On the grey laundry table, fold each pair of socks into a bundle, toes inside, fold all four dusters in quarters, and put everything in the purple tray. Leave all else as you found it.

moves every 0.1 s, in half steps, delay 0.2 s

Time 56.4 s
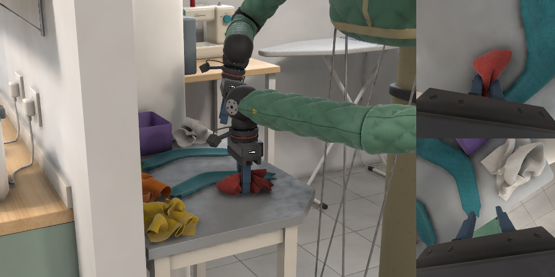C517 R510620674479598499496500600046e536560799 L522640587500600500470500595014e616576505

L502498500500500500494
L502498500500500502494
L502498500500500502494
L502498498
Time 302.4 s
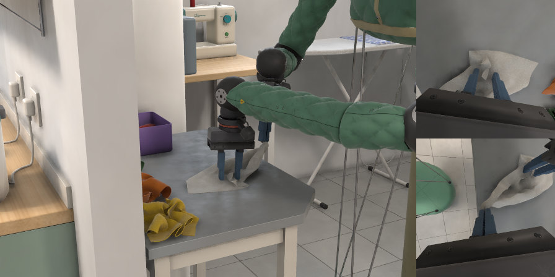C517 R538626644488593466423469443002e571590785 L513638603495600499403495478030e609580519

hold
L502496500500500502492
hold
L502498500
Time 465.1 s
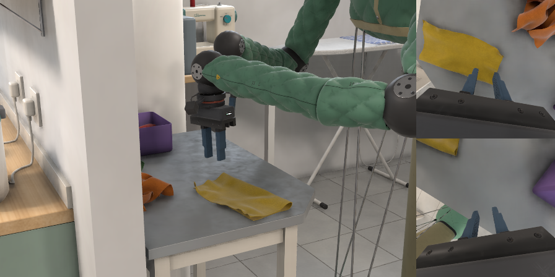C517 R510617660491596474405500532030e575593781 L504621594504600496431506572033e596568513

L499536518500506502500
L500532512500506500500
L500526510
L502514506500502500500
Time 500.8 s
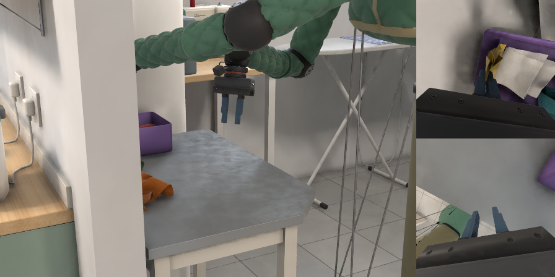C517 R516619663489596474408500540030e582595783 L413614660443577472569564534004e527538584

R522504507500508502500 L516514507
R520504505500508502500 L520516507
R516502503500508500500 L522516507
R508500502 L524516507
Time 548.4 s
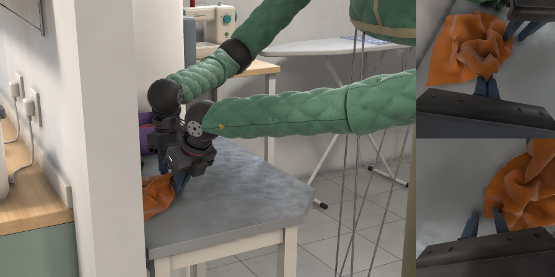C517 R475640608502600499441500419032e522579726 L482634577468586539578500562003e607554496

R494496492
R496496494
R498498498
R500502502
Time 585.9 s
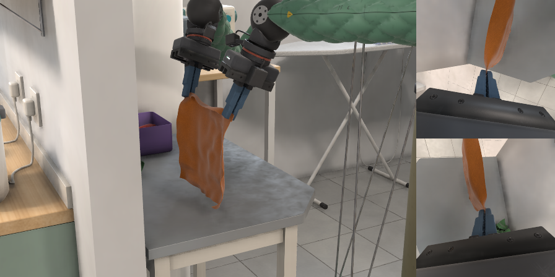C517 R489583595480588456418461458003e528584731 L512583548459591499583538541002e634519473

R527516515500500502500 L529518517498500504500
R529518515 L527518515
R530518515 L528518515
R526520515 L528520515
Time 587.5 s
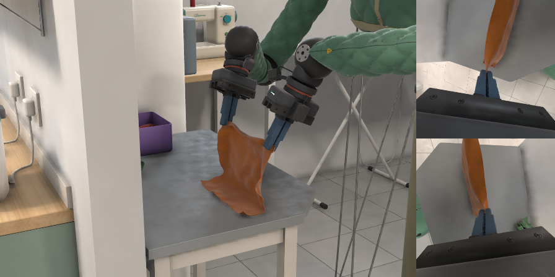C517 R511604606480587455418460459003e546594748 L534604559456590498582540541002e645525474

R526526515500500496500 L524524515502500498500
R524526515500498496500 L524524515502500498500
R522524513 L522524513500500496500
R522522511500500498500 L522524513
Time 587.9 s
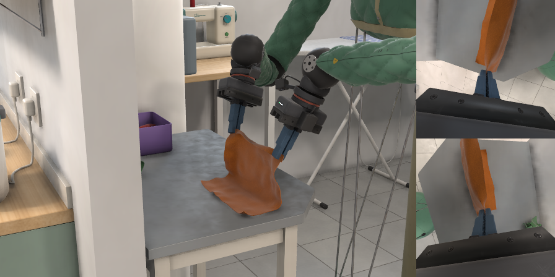C517 R516610609482588456417462459002e551595752 L539610561458591499583538541002e647528475

R520520511500500496500 L520520511502500498500e496502502
R518518511 L518516511502500498500
R516514511498500496500 L514512508
R512510508498500496500 L514510508500500496500
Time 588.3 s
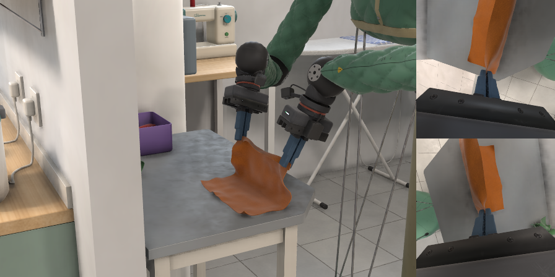C517 R521615611484588456417464458002e554596755 L544616563460592500583536542002e647529475

hold
hold
L500498502
hold
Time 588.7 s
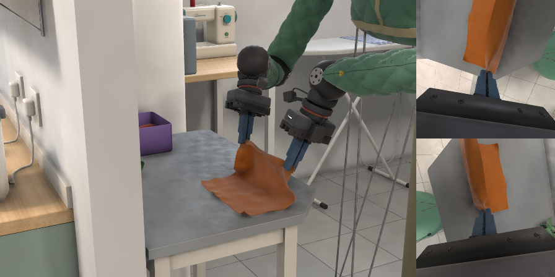C517 R522618612486588455416466458002e556597757 L546618564462593500584534542002e647530475

hold
hold
R498500500504500492500 L498500502504500492500
R492504498507500484500 L492504498509500484500
R486506496509500482500 L486506496511500480500
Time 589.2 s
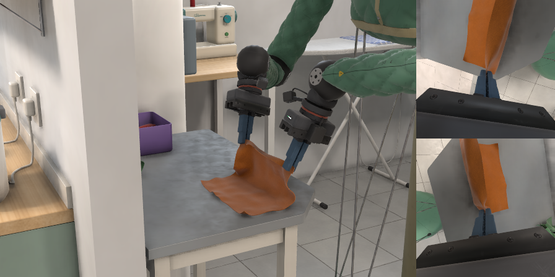C517 R522618612487589456416466458002e556597756 L545618564463593501584534542002e647530475

R484508495509500480500 L484508495511500480500
R484510495509500480500 L482508493509500480500
R484508495507498482500 L484508493509500480500
R484510495509498482500 L484508495511500480500
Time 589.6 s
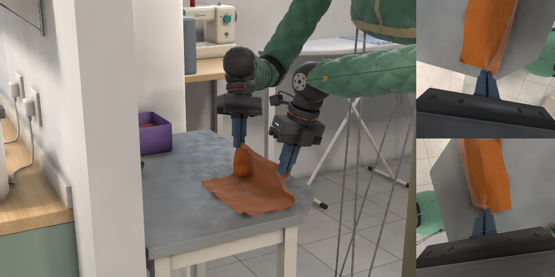C517 R520619610498592461412479457002e552596751 L542620563474596507588520544002e643530475

R482510493509500480500 L484510495511500478500
R482510493509500480500 L482512493509500478500
R482512495509500480500 L482512493509500480500
R482514495509500482500 L484512495509500482500
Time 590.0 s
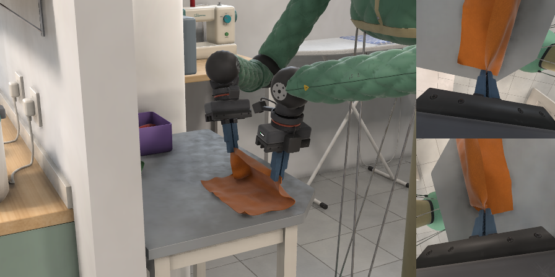C517 R515622608513594467411496455002e548595745 L538623561491598515589501545002e637531476

R482514493507500484500 L482514493509500482500
R482518493507502484500e489500458 L480516493509500482500
R480520493509502482500 L480518493509500482500
R480520491509500482500 L480520493509500482500
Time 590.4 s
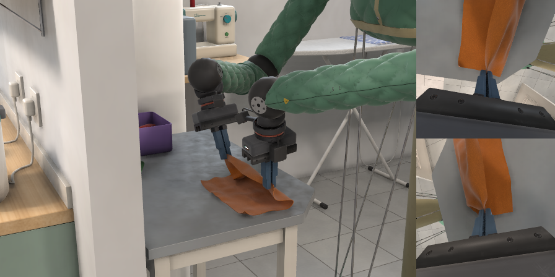C517 R511626607525593472411510455002e544594739 L534627559505597522589486544002e631533478

R480520493507500484500 L480522493509500482500
R484520495507500484500 L482518493509500482500
R486516498507500484500 L486516496509500482500
R488512498507500484500 L488512498507500484500
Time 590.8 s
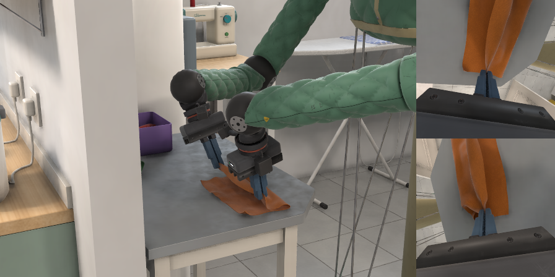C517 R506631605537590477413525457003e542594731 L529632557518594529586471543002e624537481

R490508498507500484500 L492508498507500484500
R494504500504500490500 L496502498504500490500
L500500502
hold
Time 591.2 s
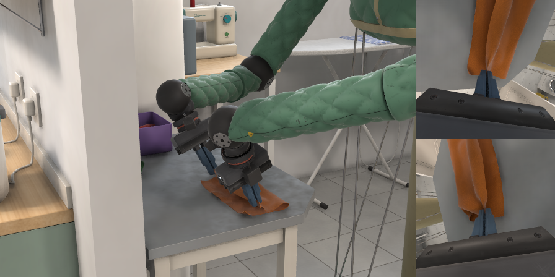C517 R504634604547586482417537458003e540593725 L527635556528590534581459541002e618540484

hold
L502496502
R500498502502500500500
R496498500504500500500 L496498500500502498500
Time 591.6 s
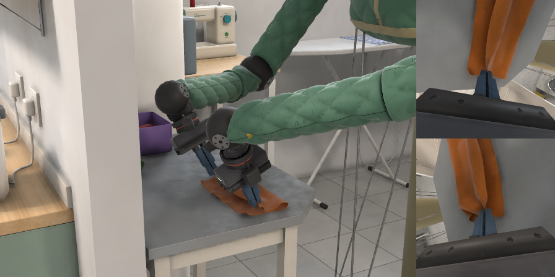C517 R504635604547586482417537458003e539593725 L527635556529590534581459541002e617541485

R492498498504498500500 L494500500500502496500
R490498498504498502500 L492500500
R488498500504498502500 L492500500498500496500
R490500500504498502500 L492498500
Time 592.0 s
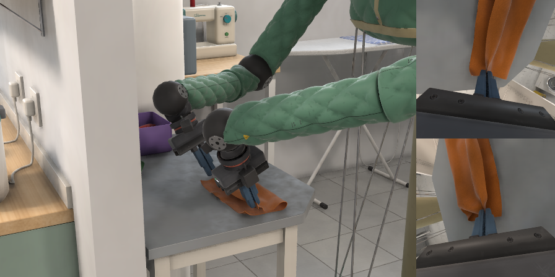C517 R502635603547587485417538459003e538592723 L526635556531589534581457540002e616541485

R490500500506498502500 L492498502498502498500
R492498500506498504500 L494498500498502498500
R494496500504498504500 L496498500
R498498502 L498498500500500498500
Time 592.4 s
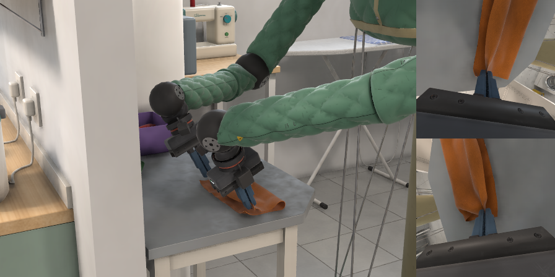C517 R500635602546588489417538459003e536591721 L524636556533589533581456540002e613542486

hold
hold
hold
R500496502500500500510 L502496502500500500510
R500498502500500500508 L500498502500500500508
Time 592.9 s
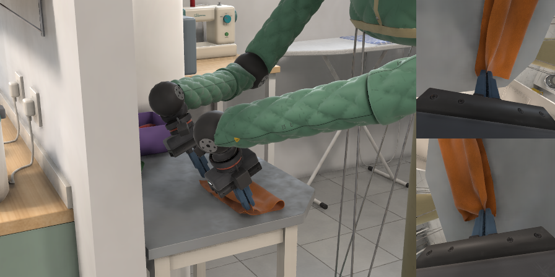C517 R499635602544589490417537459003e535590720 L523636555534588533580455540002e612542487

hold
hold
R500496502500500500510 L502496502500500500510
R500498502 L500496502
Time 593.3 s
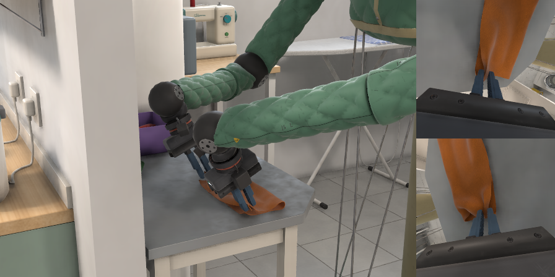C517 R499636602544589490417537459011e534590720 L523636555534588533580455540010e612542487

R498498500 L498498500
R494498498 L492498498
R488496496 L488496496
R482498493 L482496493e476502509
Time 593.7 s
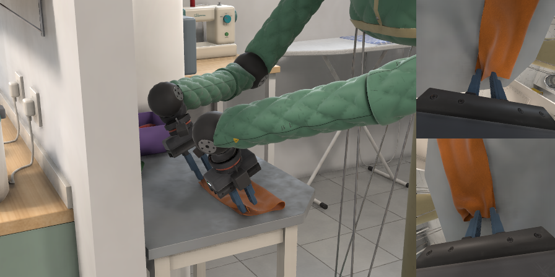C517 R498636602544589490417537459021e534590719 L522636555534588533580455539020e612543487

R480496491 L480498491e474500509
R480496493 L482496493
R484492497498502500500 L486492496498496502500
R490482502496504502500 L490480496494488506500
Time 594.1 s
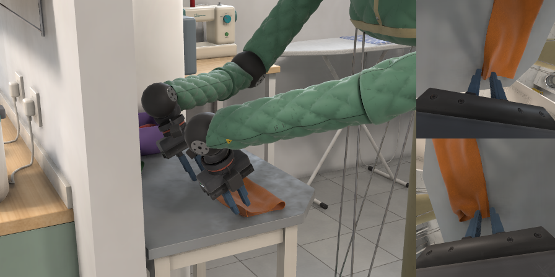C517 R494636600545589490417537459021e532588717 L518636553534588533580455539020e609542488

R492468508494508504503 L494466496490482510503
R492454512494510504500 L496452496490478510500
R492448514494510504500 L496446496490478510500
R492452514494508504500 L496452496490478510500
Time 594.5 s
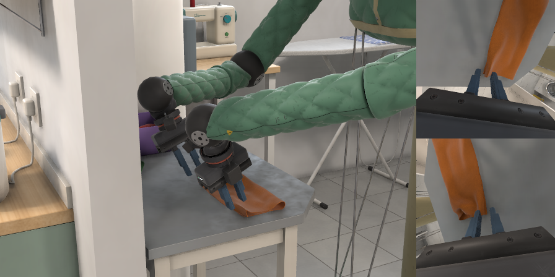C517 R491631600543589486415535461022e532588718 L516631552526591531578461549023e611540486

R494464510494508504500 L498464498492482508500
L498482500496490506500
R500494502 L500492502
hold
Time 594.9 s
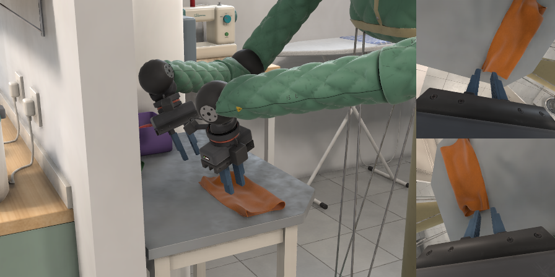C517 R490623602539590479411531466024e532588722 L515623551516595528572469562023e616535482

hold
R505492516500506504500 L502494508496490500503
R509488530500512506503 L504490514494480502500
R511484540500514508500 L503488520492478502500
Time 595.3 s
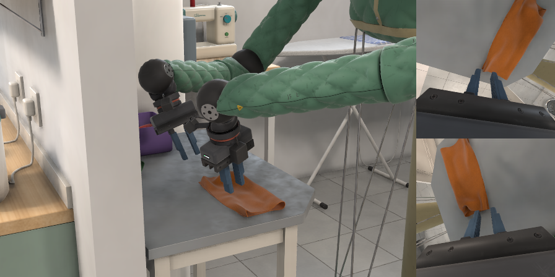C517 R490623602539590479411531466024e532588723 L515623550515595528571470563023e616535482

R510482544500516508500 L503486520492478502500
R510482548500516508500 L501486522492478504500
R512482548500514508500 L501486522492478504504
R512482550500514508500 L501486524492478502500
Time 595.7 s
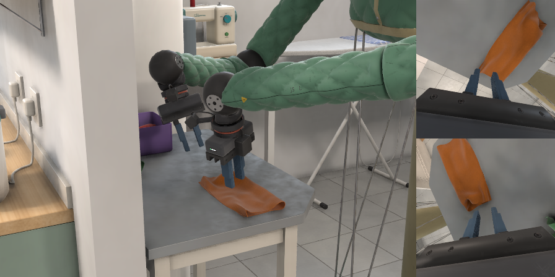C517 R492619611531592475406525476027e535589732 L515621554509596525560475576026e617535482

R514482553500514508503 L501486528492476502500e486504506
R516484555500514506500 L501488528492476502500
R516484553500516506500 L501488528492478504503
R518488551500516508500e531508543 L501490530492478504500
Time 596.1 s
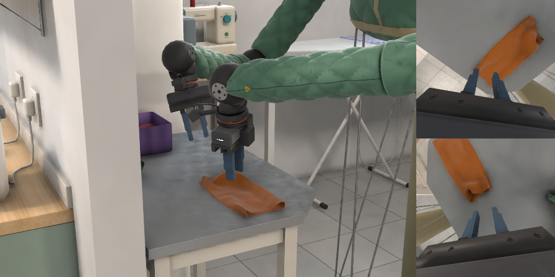C517 R494616622522593472403519486030e540591744 L515618559504598520546481587030e617535482

R520492547500514508500 L501492532494478502500
R521496543500514506500 L497498532494478500500
R521500541502516504503 L495500536494478500500
R525502541502516504500 L495504540494476498500
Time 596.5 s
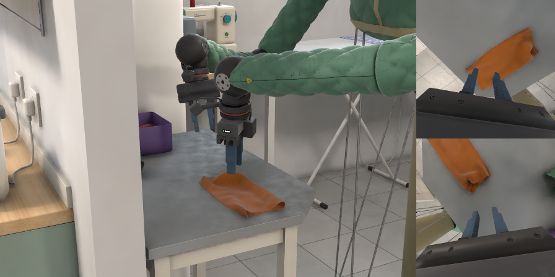C517 R498614632514594470401514498030e547592756 L515617565499599515531486594033e616537483

R527502543502514504500 L494506544494476498500
R532504545502514504500 L492506550494478498500
R532504547502516504500 L490508552494478498500
R534506545502516504500 L490510554494476498500
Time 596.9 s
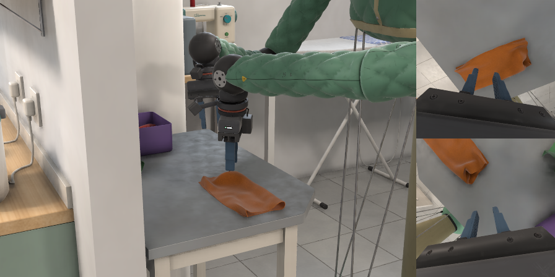C517 R503615640507595470401510509033e554593765 L513618573498599510514490598033e611542487

R535506543502516504500 L490512556494476500500e455530538
R533506541502514504500 L488512554494478500500
R533508541502514504503 L488512554494478498500
R533508541502516504500 L490514556494476498500
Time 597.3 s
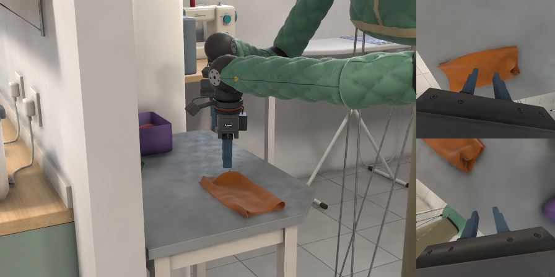C517 R510616650501596471402507521033e563592775 L511621585498600506497494600033e603549494

R533508537502516502500 L490512552494476498500
R531508535502516502500e539502523 L490512550494478498500
R527506531502516504500 L490512544494478500500
R525504527502514504500 L493510540494478500500
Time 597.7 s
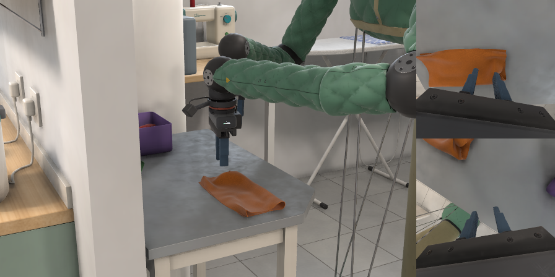C517 R516618657496596472405505531036e572591783 L509624595499600502481498598033e595556503

R523504523502514504500 L493508534494478498500
R519504521502516504500 L493506528494476498500
R513502516502514504500 L497504522494478498500
R508498508502508502500 L500500510498488500500
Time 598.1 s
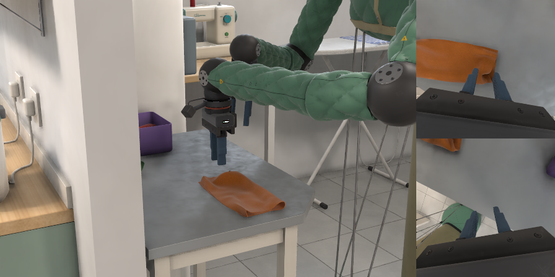C517 R521620664489596474410501543036e581591788 L506627604501600497463503593033e590562511

R504498502 L500498502
hold
L502498500500500500500
hold
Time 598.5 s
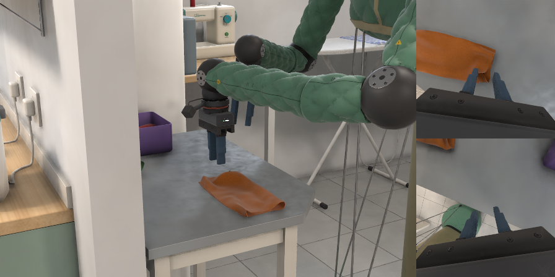C517 R523620666487596476412500547036e584591790 L506628606502600496456505590033e588564514

hold
R502498498 L502498498
R504498496 L504498496
R504498496
L502498498
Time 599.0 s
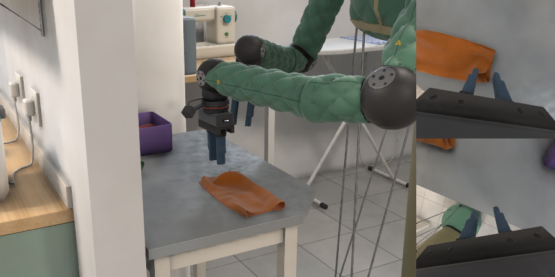C517 R523621665487596476412500547036e584591790 L506628606502600495456505590033e588564515

Le492496502
hold
L502504500
L502516502
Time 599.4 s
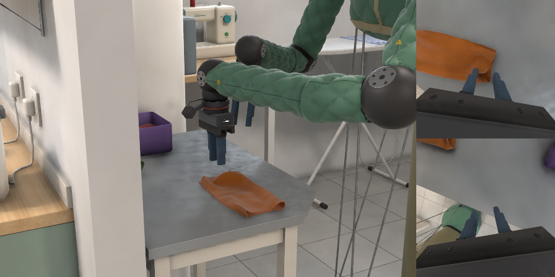C517 R523621665487596476412500547036e584592789 L506628606502600496456505590033e588564514

L500528502
L500534502
L500536504500500500503
L500530504
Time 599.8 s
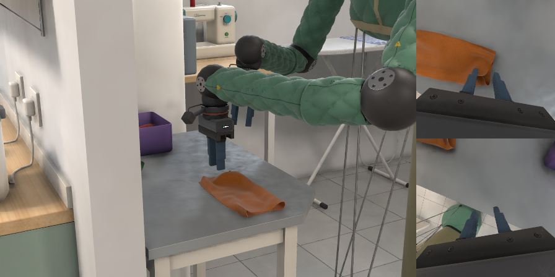C517 R523621665487596476412500547036e584592789 L505633606502600495456505590033e588565515

L500524502
L500518498
L502512498
L502506500
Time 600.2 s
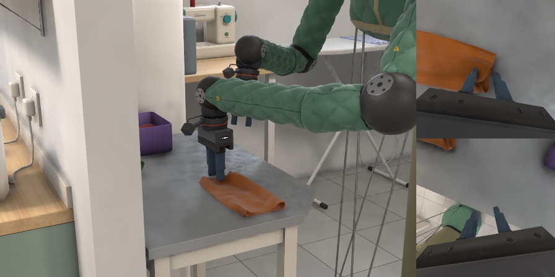C517 R523621665487596476412500547036e584592789 L505639607502600495456505590036e588568517

L502504500
hold
hold
L504502498500500500493
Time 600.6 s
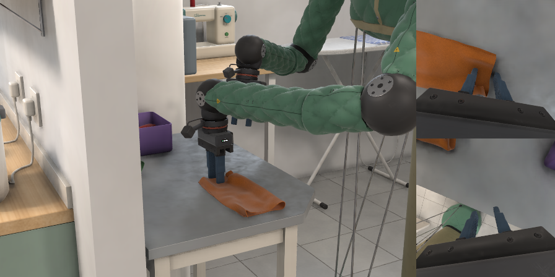C517 R523621665487596476412500547036e584592789 L505640607502600496456505590036e589568518

L504502498498500500500
L504502496498498500486
L506502492498498500500e494494500
L508502490498500498490
L506502490498500498490
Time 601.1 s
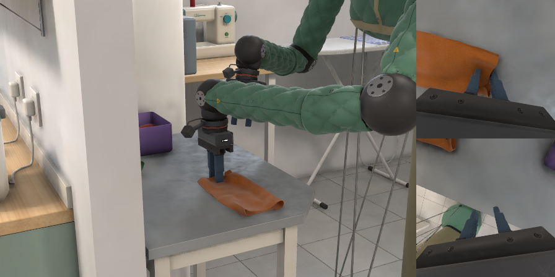C517 R523621665487596476412500547036e584592789 L505640607502600495456506589023e589568518

L506504492498500500497
L506504490498500500500
L506504490498500498495
L506504490498500498500
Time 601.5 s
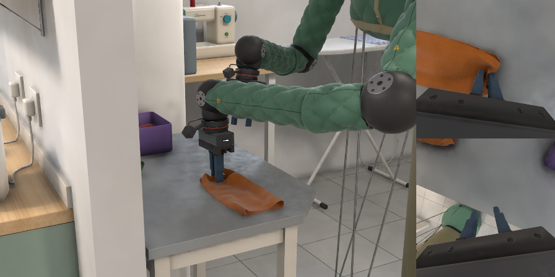C517 R523621665487596476412500547036e584591789 L506640605503600493455507589011e588567517

L506506492498500498500
L506506492
L506506494498500498500
L506506494498500500490
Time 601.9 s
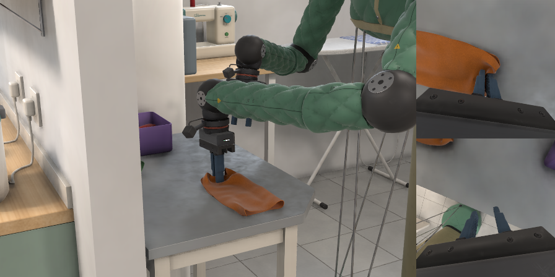C517 R523621665487596476412500547036e584591789 L506640604503600492455509589006e589567516

hold
hold
hold
L506506500
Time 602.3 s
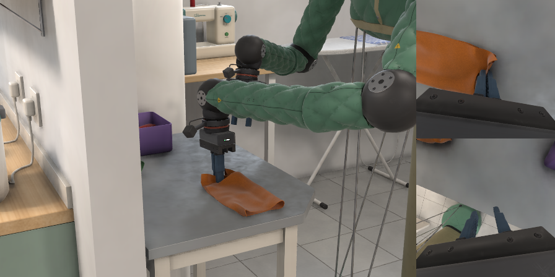C517 R523621665487596476412500547036e584591789 L506640603504599490455510589002e589566516

L508498494
L510486488
L513474482502500500500
L515462478
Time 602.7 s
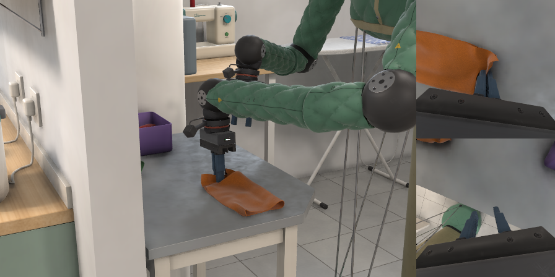C517 R523621665487596476412500547036e584591789 L507639603504599491455510589002e589566516

L515456476502500500500
L515456478502500500500
L515460478502500500500
L513462480
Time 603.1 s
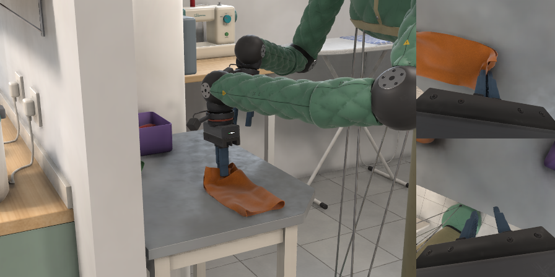C517 R523621665487596476412500547036e584591789 L509634599504600492455509589002e592563511

L509468484502500502500
L508476488e502486486
L506486494
hold
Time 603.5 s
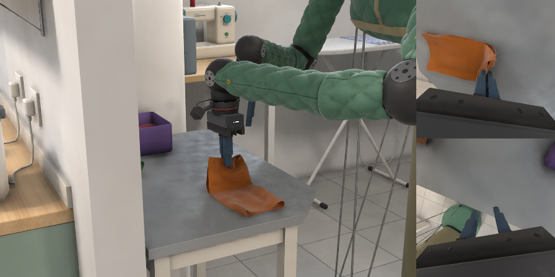C517 R523621665487596476412500547036e584591789 L512625594503600493455507589002e595560506

L502498500
hold
hold
hold
L506492492502500500500
